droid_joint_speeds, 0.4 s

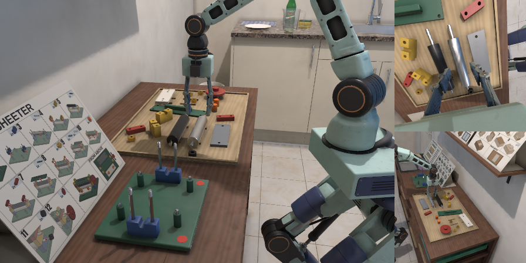R joints 51 25 24 99 -11 58 -96, 443 -258 109, 0 1 -100, -96 29 1, 58. Torso joints 241. Base. Camera 550 827 548, -8 -90 -44, -100 10 -1

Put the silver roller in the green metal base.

[-0.01, 0.05, -0.02, 0.03, -0.02, -0.08, 0.01, 0.58, 0.000, 0.000, 0.000, 0.000]
